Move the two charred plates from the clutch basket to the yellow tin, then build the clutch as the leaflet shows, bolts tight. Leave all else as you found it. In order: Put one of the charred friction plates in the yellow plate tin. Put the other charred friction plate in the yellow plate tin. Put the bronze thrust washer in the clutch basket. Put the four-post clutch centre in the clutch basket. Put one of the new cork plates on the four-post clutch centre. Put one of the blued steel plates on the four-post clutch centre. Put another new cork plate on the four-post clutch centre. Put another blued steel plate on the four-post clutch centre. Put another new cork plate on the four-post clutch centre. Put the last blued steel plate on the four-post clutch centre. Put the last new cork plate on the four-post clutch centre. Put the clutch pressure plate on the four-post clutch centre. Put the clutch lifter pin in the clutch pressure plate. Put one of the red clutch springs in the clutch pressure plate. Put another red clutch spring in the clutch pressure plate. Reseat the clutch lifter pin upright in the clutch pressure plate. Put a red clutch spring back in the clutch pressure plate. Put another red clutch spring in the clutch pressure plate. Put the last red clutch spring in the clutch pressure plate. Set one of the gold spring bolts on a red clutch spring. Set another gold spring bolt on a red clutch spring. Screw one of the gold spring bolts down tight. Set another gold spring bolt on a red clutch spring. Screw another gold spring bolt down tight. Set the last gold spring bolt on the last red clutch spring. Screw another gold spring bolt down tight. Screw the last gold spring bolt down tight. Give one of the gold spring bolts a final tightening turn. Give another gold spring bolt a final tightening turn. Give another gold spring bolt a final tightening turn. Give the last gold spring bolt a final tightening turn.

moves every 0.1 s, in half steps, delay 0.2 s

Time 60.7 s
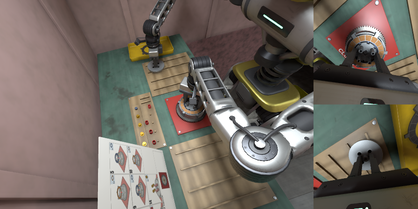C557 R484645412500600500500500600017e525562465 L526637337500600500413500549053e539573266

hold
hold
hold
hold
hold
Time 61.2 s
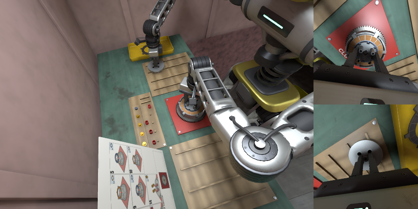C557 R484645412500600500500500600017e525562465 L526637337500600500413500549047e539573266

hold
R502496499e498492499 L500496500
R507488490500502500500 L500480500
R513476475500506500500 L501466498
R527468449500510500500 L501460496
R536464429500514500500 L501462488499496502476
R544466417500516500500 L502474469500486500500
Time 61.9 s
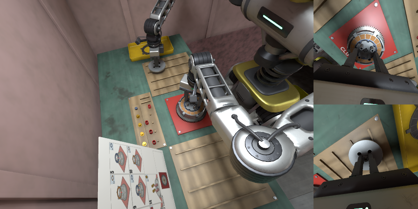C557 R487640406500600500504500600017e524561463 L526631336500600500413500549047e538570265

R547468411500516500500 L504486449500476500500
R550470410500516500500e454490448 L504494433500470500500
R549470412500516500500e454488442 L505496422500468500500
R549472412500518500500e454492433 L505498421500466500500
R548476410498518499500e456496426 L507500421500464500500
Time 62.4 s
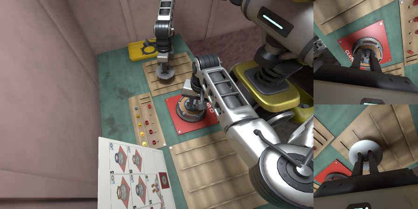C557 R500632383499600501519499598017e513558451 L527627322500600500404500529023e547567252

R550478410499518498500e458494418 L507502421500464500500
R550478408501518498500e461494410 L505502421500464500500
R548480408500518500500e467496404 L505502421500466500500
R548484410500518500500e475494397 L505504422501466498500
R550488410498518499500 L505508429499468498500
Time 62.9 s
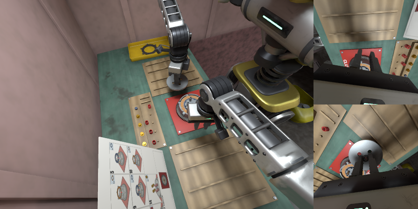C557 R514626358500600501535499594017e501557427 L528627300499600501400499495023e565566237

R549492414498516499500 L504508439498474499500
R538504430500512500500 L504508457500482500500
R527516449500510500500 L501508475500488500500
R513522475 L501506490
R504522493
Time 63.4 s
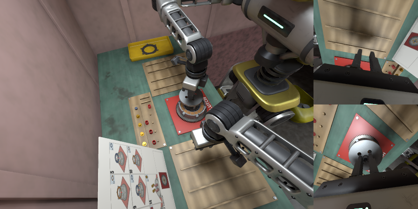C557 R525626337500600501547499588017e499558403 L530629286500600501404500474023e576565232

R500514500
R500504500
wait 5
R500500500
R500502500
R500504500
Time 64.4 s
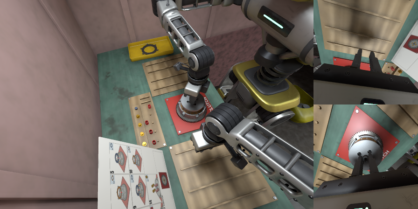C557 R526629336500600500548499588017e499560402 L530630285500600500404500473023e577565232

R500506500
R500506500
R500504500
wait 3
R500502500500500500500
R501502498500498500500
R501502498500496500500
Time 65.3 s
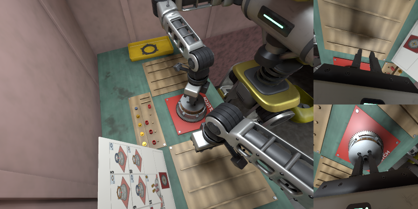C557 R525630336500600500548500588017e499561402 L530630286500600500404500473023e577565232

R502502499500498500500
R502502501500504500500
R502502501500506500500
R501502502500506500500
R501502504500502500500
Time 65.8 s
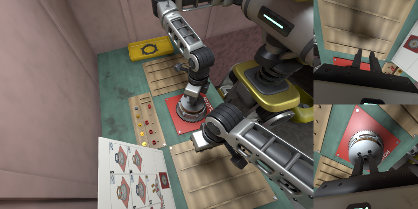C557 R526630336500600500549500587017e499561402 L530630285500600500404500473023e577565232

R499502504500496500500
R498500501500494500500
R496500499500494500500
R496500499500498500500
R496498499501504502500
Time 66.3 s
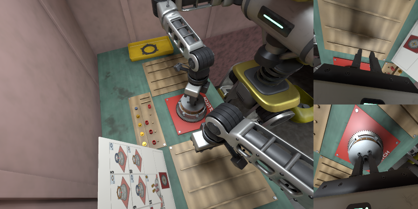C557 R526630336501600500546500589017e499561402 L530630285500600500404500473023e577565232

hold
R498500499
hold
R500502500
hold
hold
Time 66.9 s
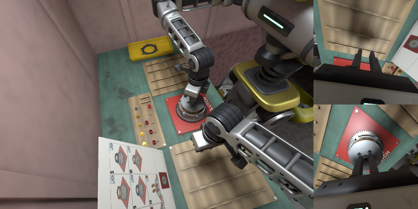C557 R526630336500600500548500588017e499561402 L530630285500600500404500473023e577565232

hold
R498510499
R500520500
R500520500
R500516500500500500510
R499508498498500499507
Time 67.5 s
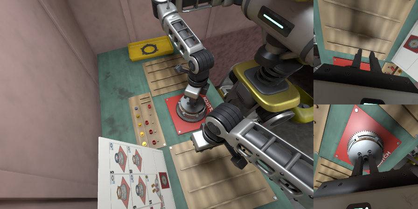C557 R526633336500600501548500588017e499563401 L530630285500600500404500473023e577565232

R500502500
hold
hold
R500498500
R500492500
R500478500
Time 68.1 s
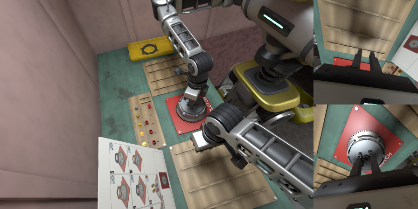C557 R526635336500600500548500588024e499564402 L530630285500600500404500473023e577565232

R496466501
R471466500
R443474503
R415490506
R397502505
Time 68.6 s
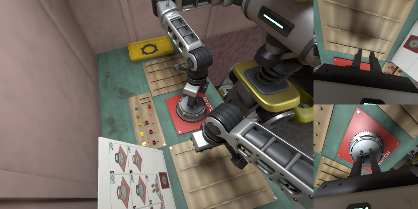C557 R521628336500600500548500588024e499560405 L530630285500600500404500473023e577565232

R389512504500502500500
R389518504
R389520504
R391522505
R391526503
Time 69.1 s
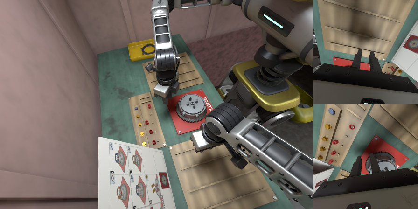C557 R493630338500600500549500587024e499562408 L530630285500600500404500473023e577565232

R393528504
R406530503
R423528501
R452526499500502500500
R480522499
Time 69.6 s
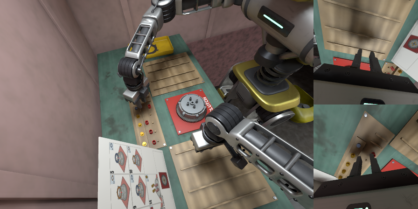C557 R465637339501600500549500587024e500568399 L530630285500600500404500473023e577565232

R496514499
hold
R500500500
hold
hold
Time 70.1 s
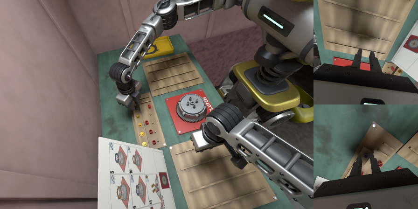C557 R460641339501600500549500587024e501570396 L530630285500600500404500473023e577565232

R500510500
R500518500
R500518500
R500512500
R500506500
R500504500
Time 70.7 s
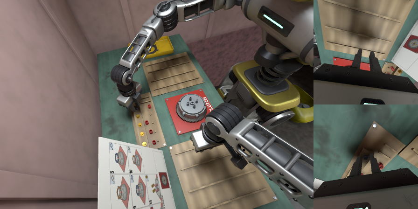C557 R460644339500600500549500587024e501571396 L530630285500600500404500473023e577565232

hold
hold
R501498498499500502484
hold
R500500500
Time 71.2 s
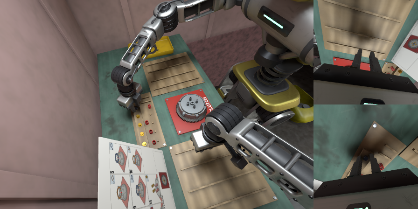C557 R460645339500600500549500587012e501572396 L530630285500600500404500473023e577565232

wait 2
R499498502
R499494502
R500480500
R502462501 L498500501
R511446505 L488502507
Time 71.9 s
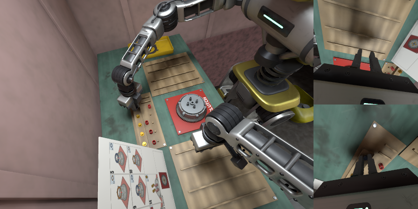C557 R460644339500600500549500587012e501570397 L530630285500600500404500473023e577565232

R524438511 L473504513
R549444524501498498500 L450508523
R578454532e496460574 L428510534
R597466533 L414514542
R605476527 L409514545
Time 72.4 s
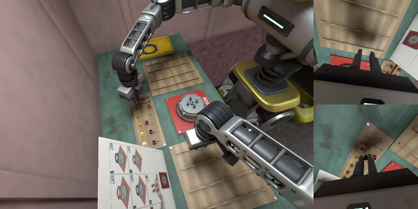C557 R471628344499600500549501587012e499561409 L519631290501600500404501473023e566567237

R608484513 L407516545
R609488503 L407516545
R610492491 L407518545
R610496479 L409518543
R605500465 L421518538
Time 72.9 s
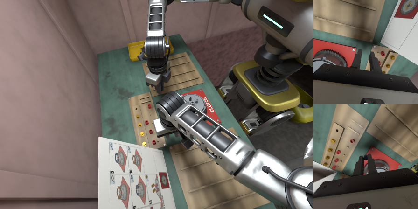C557 R497624347500600500549500587012e500557418 L496635302501600500404501473023e546571254

R599504459 L438520530
R582506460500498500500 L462520516
R559510467500498500500 L484518506
R533516480 L494512500
R512522493 L498504499499500502500
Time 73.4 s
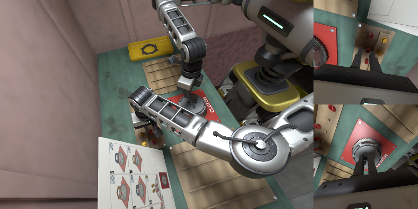C557 R524625337500600500548500588012e499558404 L480641310501600500404501473023e538574268

L500500500
R500504500
hold
hold
hold
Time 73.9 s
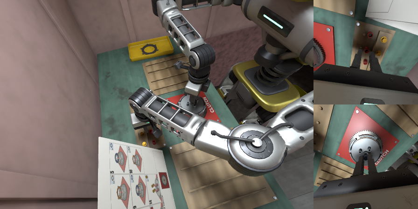C557 R526628336500600500548500588012e499560402 L480641310500600500404500473023e538574268

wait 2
R500504500506502510500e501488475
R501506498511502520500
R502506499514500525500
R502506499512500524500
R502506499508500515500
R500506500
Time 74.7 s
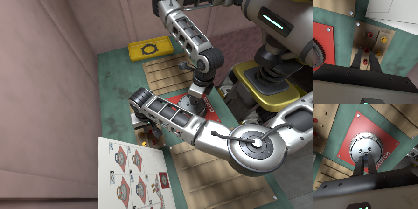C557 R526629336486599508549500587012e501557392 L480641309500600500404500473023e538574268

R500504500
R502502499
R505502497499500498500
R502502499497500495500
R500502500491500487500
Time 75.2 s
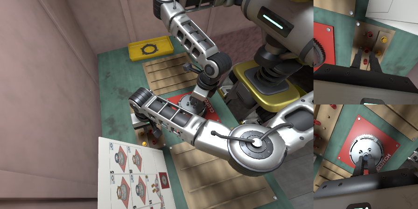C557 R526630336482598510549500587012e501557390 L480641310500600500404500473023e538574268

R498502501487500480500
R495504503487500478500
R495506503491500481500
R498502501493500488500
hold
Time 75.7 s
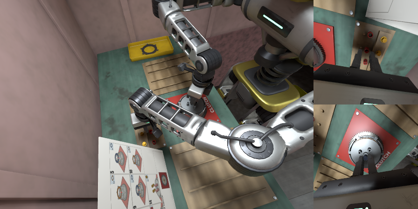C557 R526631336496600502549500587013e499561400 L480641310500600500404500473023e538574268

R500500500
hold
L500502500
L498512499
R500500500500500500510 L494522500
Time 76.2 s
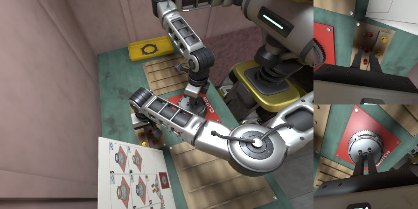C557 R526631336500600500549500587013e499561402 L480641310500600500404500473023e538574268

R500500500500500500507 L496520501
L498512499
L501506498
R499496502500502500503 L500504500500500500484
R496488513
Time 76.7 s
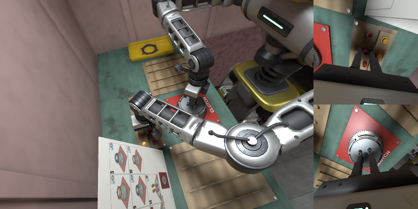C557 R526631336500600500549500587020e499561402 L479645310500600500404500473023e538576270

R490480530500506500500
R480482559502512501500
R470490585502518501500 L500496500
R460498599500524500500 L500480500
R450504596500528500500 L502462499
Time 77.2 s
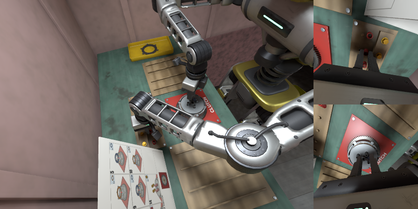C557 R523627346500600500555500584023e499558415 L479646310500600500404500473014e538576270

R439512585500532500500 L516446496502500501500
R427516567500536500500e525498573 L535438493504500501500e517464455
R420520534502538499500 L563442490506500502500
R416522502502538501500 L587452493508500500500
R416524466500536500500 L599462503510500501500
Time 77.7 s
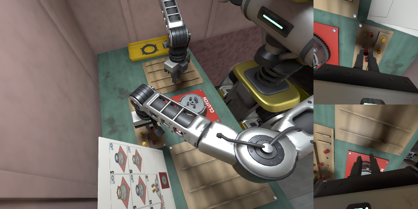C557 R506630368500600500577500564023e505558438 L484633309498600502404499473014e542569260

R419524442500534500500 L601470516512500501500
R426524423500530500500 L601478534512500501500
R432522415499526502500 L596484550512500501500
R446520419499520502500 L586488565512500501500
R459520432499514502500 L575492573512500501500
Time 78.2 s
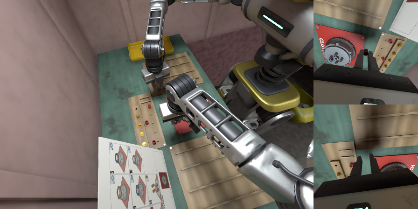C557 R483637353501600500594499534023e500564420 L514624315496599513404499473014e553567246

R475518456499508502500 L559500570510500501500
R490518476499504502500 L540506557
L520514533504500501500
L507520512
L502516501
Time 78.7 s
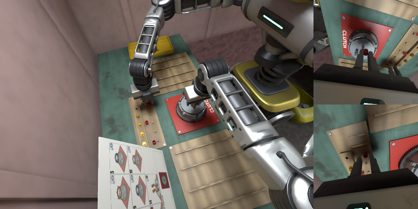C557 R476641342500600500596500527023e499568408 L527624330494598519404500473014e550571250

R498500499
hold
hold
hold
hold
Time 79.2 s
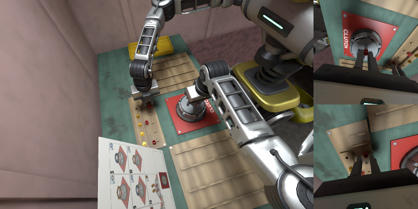C557 R476641342500600500596500527023e499567408 L528626330494598520404500473014e551572250

hold
L500502500
L500504500
L500506500
L498506501
L499506502
L499504504
L499504504494500498500
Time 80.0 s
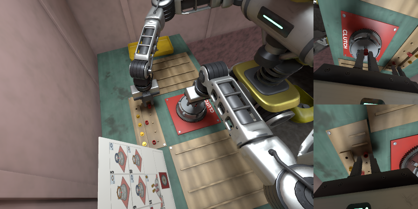C557 R476641342500600500596500527023e499567408 L527628330494598520404500473014e551573250

L499504502490500497500
L499502502492500498500
hold
hold
R502512501
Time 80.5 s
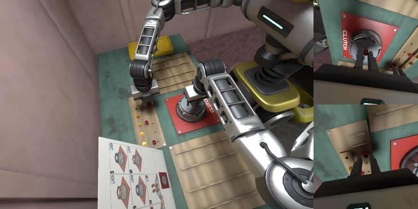C557 R476641342500600500596500527023e499567408 L527628331496599515404500473014e548572253

R502522501
R501522498
R501514498
R500508500
R500504500500500500485 L500502500498500499500
